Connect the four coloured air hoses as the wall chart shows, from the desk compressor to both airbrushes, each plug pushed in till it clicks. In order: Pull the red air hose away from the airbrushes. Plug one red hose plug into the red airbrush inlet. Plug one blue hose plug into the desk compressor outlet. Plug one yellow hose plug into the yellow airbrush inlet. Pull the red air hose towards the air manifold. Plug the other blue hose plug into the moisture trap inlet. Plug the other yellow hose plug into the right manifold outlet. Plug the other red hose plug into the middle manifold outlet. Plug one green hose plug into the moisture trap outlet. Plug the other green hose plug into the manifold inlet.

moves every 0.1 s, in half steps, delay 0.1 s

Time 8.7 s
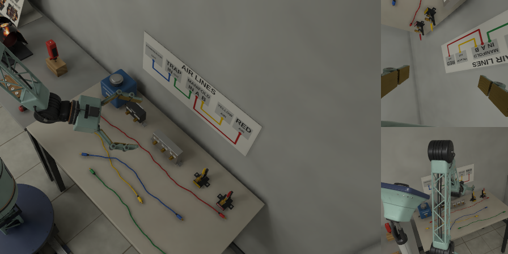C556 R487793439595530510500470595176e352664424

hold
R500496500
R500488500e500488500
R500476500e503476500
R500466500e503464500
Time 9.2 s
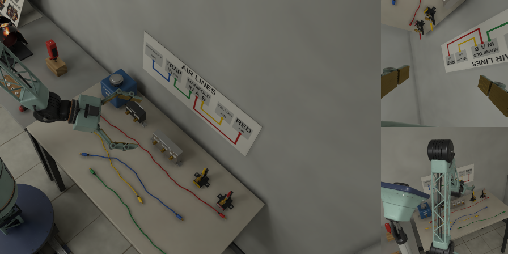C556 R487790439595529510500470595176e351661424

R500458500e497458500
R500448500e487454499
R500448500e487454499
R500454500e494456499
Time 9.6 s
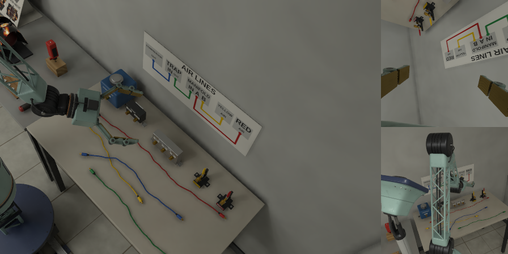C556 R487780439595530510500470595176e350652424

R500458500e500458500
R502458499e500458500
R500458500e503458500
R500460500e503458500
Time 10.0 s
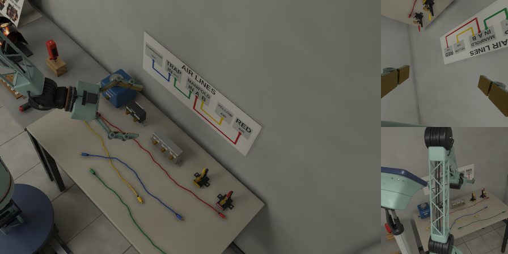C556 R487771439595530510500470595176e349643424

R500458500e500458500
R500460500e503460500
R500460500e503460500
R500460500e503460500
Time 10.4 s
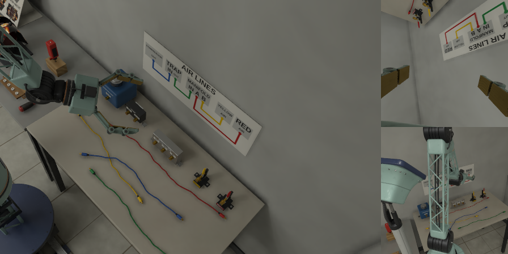C556 R487762439595530510500470595176e350634424

R500456500e500458500
R500456500e500458500
R500460500e503458500
R500458500e503458500
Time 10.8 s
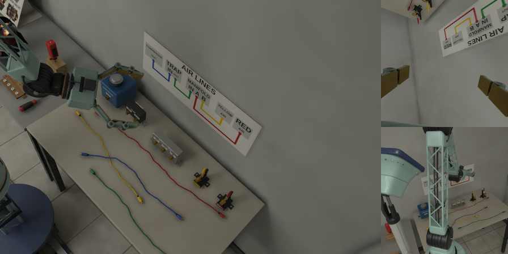C556 R487753439595530510500470595176e349625424

R500460500e506458501
R500468500e514460502
R500480500e516472501
hold
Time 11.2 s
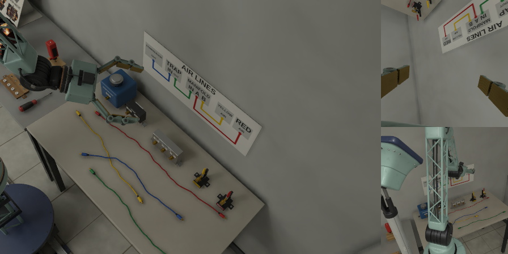C556 R487746439595530510500470595176e351617424

hold
hold
hold
hold
hold
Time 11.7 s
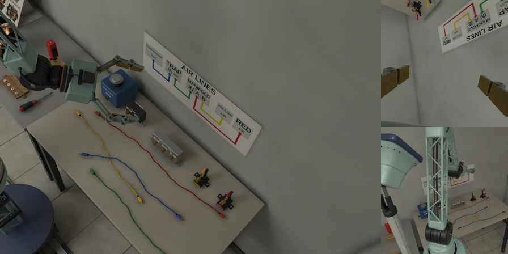C556 R487746439595530510500470595176e352617424

B500496500
B500488500
B500479500
B500470500
R502500499 B499463500
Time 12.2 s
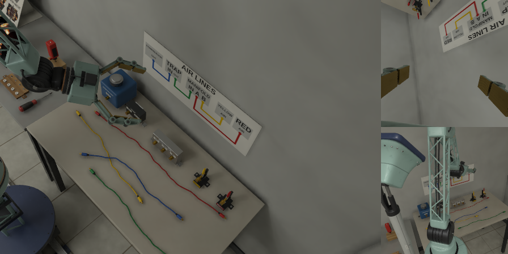C556 R492746435595529509500470595176e358617419

B499456499
B500449499
B500444500
B499439500
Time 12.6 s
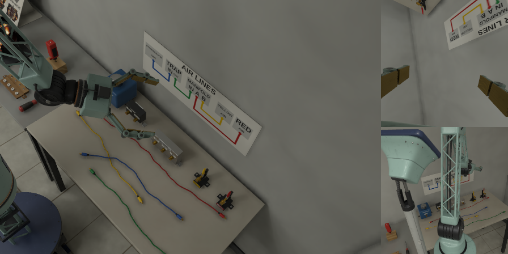C556 R506746422595530509500470595176e373617405

B499436499
B500434499
B500432499
B500432500
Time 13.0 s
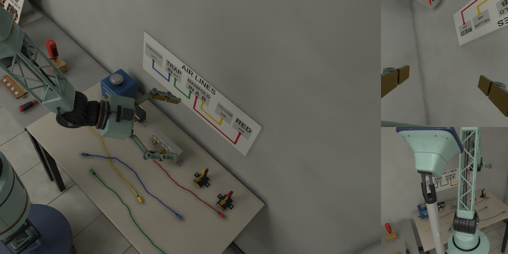C556 R527746403595530509500470595176e393617386

B500433500
B499435500
B499439499
B500443499
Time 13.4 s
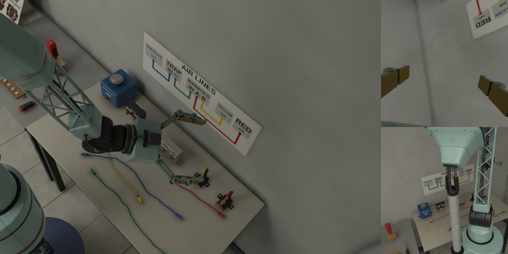C556 R547746383595530509500470595176e413617367

B500448499
B500454500
B500462500
B500469500
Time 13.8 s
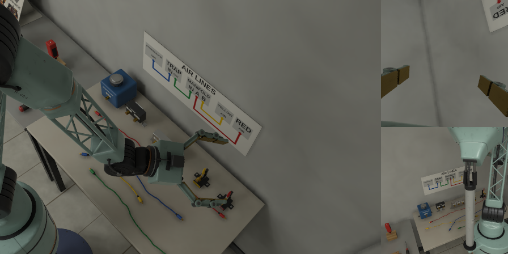C556 R563746368595530509500470595176e428617353

B500477500
B500486500
B500494500
hold
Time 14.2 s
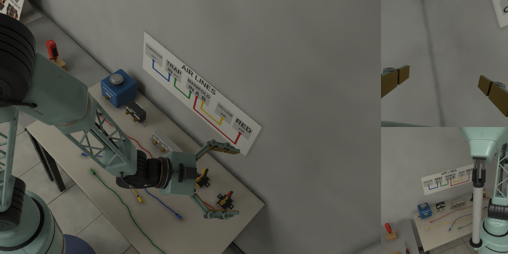C556 R569746362595530509500470595176e433617348

hold
hold
hold
hold
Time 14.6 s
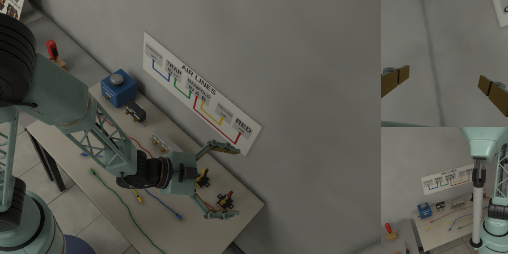C556 R569746363595530509500470595176e433617349

R505508504507502503460
R510518507515506504460
R517530510523510505460
R519536513527512507500
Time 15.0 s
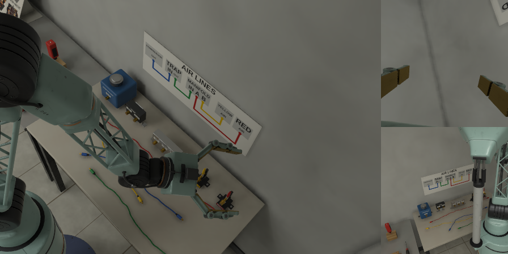C556 R571750364595531508505460592167e437618350

R522542517531514510460
R521544519533514508460
R521548519533516508460
R520548518534516510460
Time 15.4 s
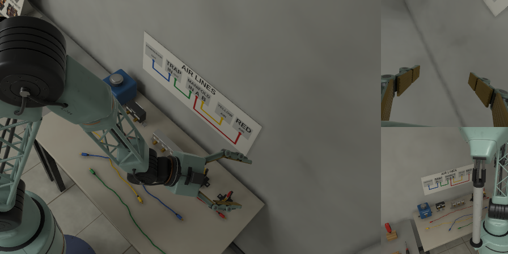C556 R576759367593535506518440578122e448622354

R518548519534516510460
R517550517533516508460
R517552520533516508460
R517552520533518508460
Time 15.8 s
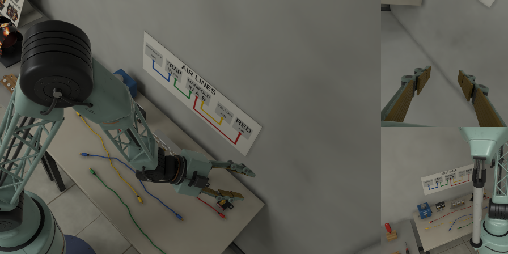C556 R580770372592540504530424558064e458627358

R514552520533518508462
R512554521533518508500
R512554521533520508500
R510554520533520508500
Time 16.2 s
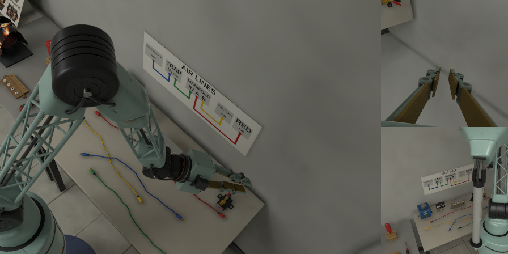C556 R583781376590544502542415532026e468633364

R509554523532520507500
R508556521532520507500
R507558520532520507500
R505558521532522507500
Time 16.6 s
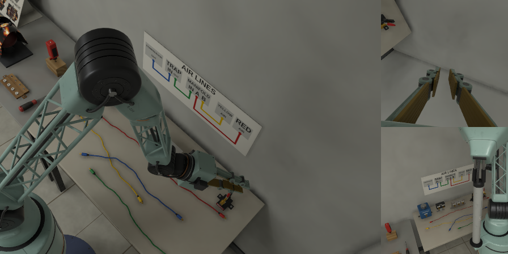C556 R584793380588548499548413504026e477639371

R503558522530522508500
R503560522530522508500
R501558522532522507500
R501560522531524505500
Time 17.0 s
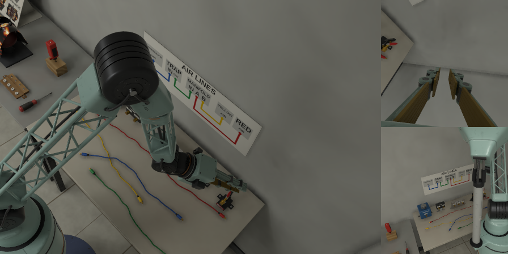C556 R585806385585553497551417475026e485647378

R499560523529524506500
R496562522529524506500
R494562519529526506500
R493562522528526505500
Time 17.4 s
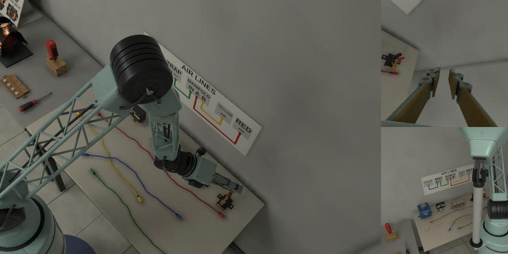C556 R585819389582557493546428448026e493655386

R491562521528526505500
R490562520528526505500
R490564520528526505500
R490564520527526503500
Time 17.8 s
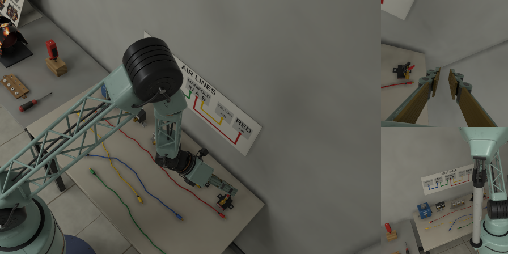C556 R583832394579561490535442427026e499664394

R487564519527528503500
R484564519527528503500
R483564517526528501500
R482564516526528501500
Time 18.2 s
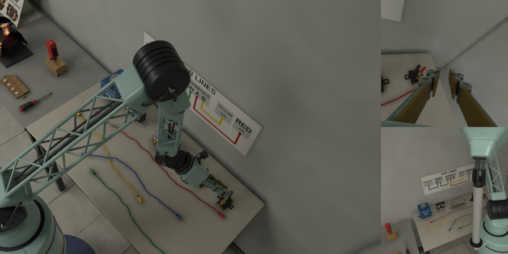C556 R580846398575564486518459411026e504675403

R480564517526530501500
R477564516526530501500
R477564516524530500500
R476566515524530500500
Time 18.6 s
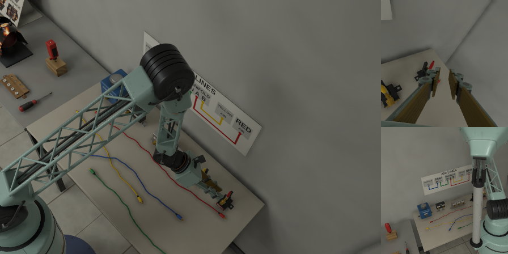C556 R575860401572567482497477403026e507685412

R475566513524530500500
R472566513522530499500
R472574513522530499500
R479582515520528498500
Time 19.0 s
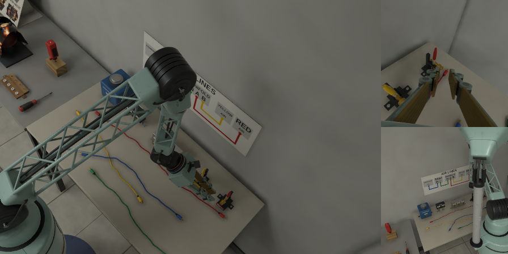C556 R570875404568569477475494403026e510698422

R490590514513520498500
R500592514506510501500
R507578513
R507554510
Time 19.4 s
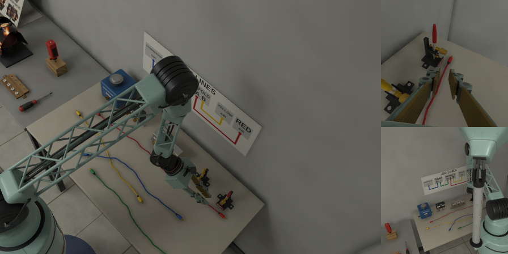C556 R569893407566570474465499406026e515716430

R503524505
R500508500503498500500
hold
hold
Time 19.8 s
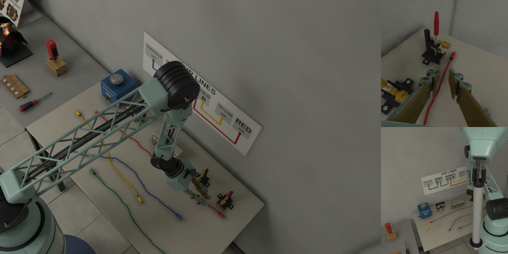C556 R570897407567570475465500406026e516719430

R509508499
R515514494
R515516494
R509512496
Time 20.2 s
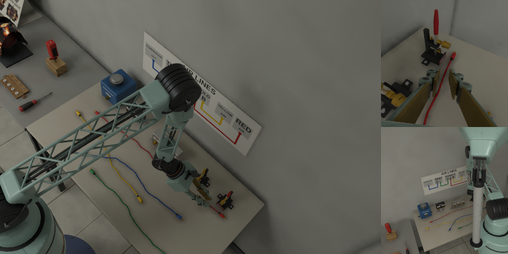C556 R572899406566571476465500406026e518721428

R503510498
R502512499
R502512499
R502510499
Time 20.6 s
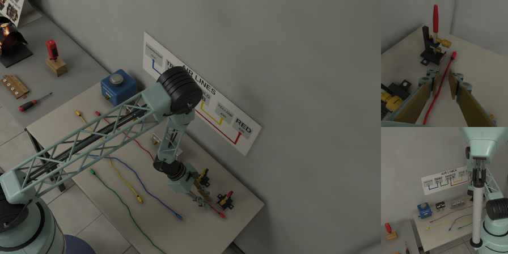C556 R573901406566571476465500406026e519723428

hold
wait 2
R500500500500500500474
hold
hold
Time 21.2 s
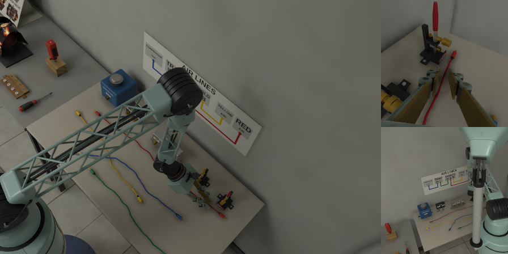C556 R573902406566571476465500406026e519724428

hold
hold
hold
hold
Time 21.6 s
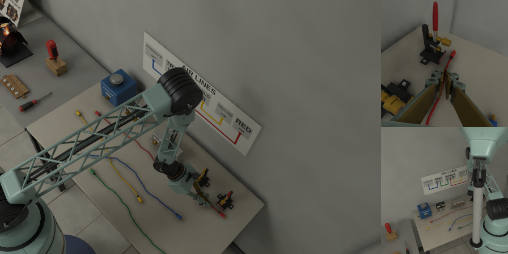C556 R573902406566571476465500406004e519724428

hold
R498494497
R493480493500502500500
R485474486500508500500
R477480477498516501500
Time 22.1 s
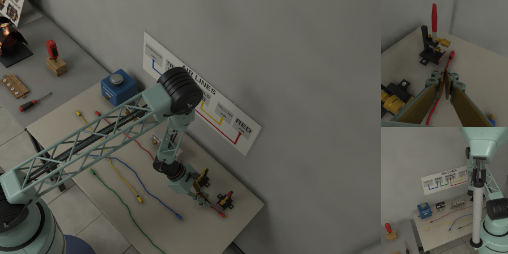C556 R572899405566571475465501406004e518721428

R471492474498522501500
R470498472498526501500
R470502472497526500500
R473504475497524500500
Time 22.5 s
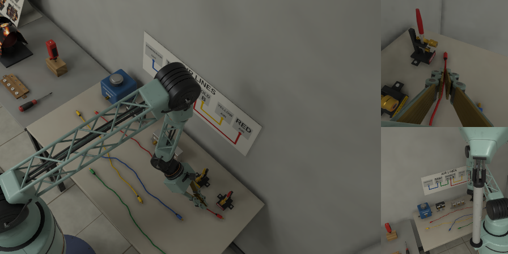C556 R566897399562571466451501413004e516719430

R476508480497518500500
R482518486498512501500
R490520490
hold
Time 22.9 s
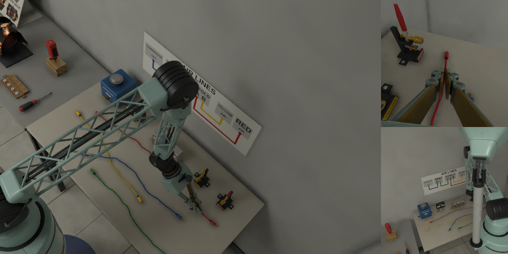C556 R561900395557571459442500419004e516723432

hold
hold
hold
R500500500500502500525
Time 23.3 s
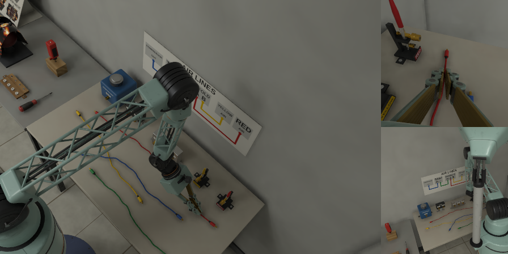C556 R561901395557571459441500419004e516723432

hold
R500502500500500500500
hold
hold
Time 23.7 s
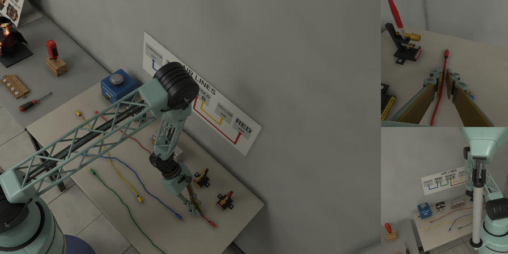C556 R561901395557571458441500419025e516723432

hold
R507492495
R521480485498500497500
R538474470497500495500
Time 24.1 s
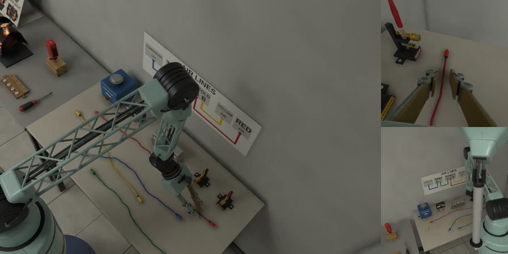C556 R562900394557570458441500419030e517722431

R554480459495500493500
R559490455495502493500
R550498464495502493500
R534500478
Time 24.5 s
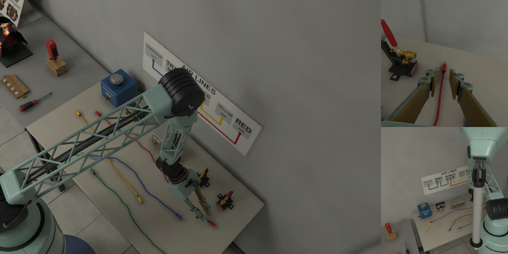C556 R573896386559567455440500420030e522722422

R513500491499498496500
R503500498
hold
hold
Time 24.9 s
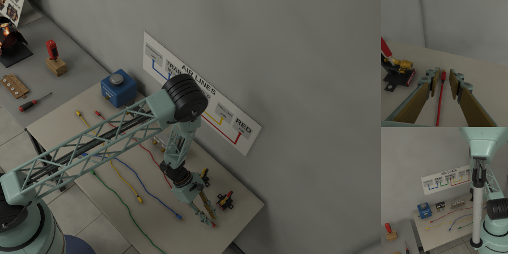C556 R576896384561566455441500419030e523723421

hold
R507508495499502498500
R515518490499504498500
R515520490500504500500
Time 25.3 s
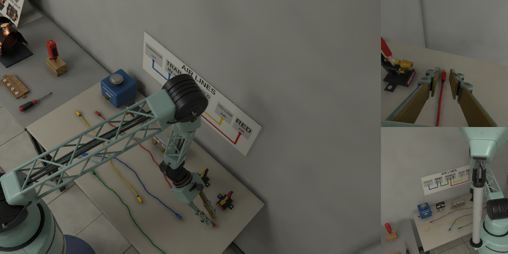C556 R577897383561565455440500420030e524725421

R508516494
R503514498500502500500
R502514499
R502508499
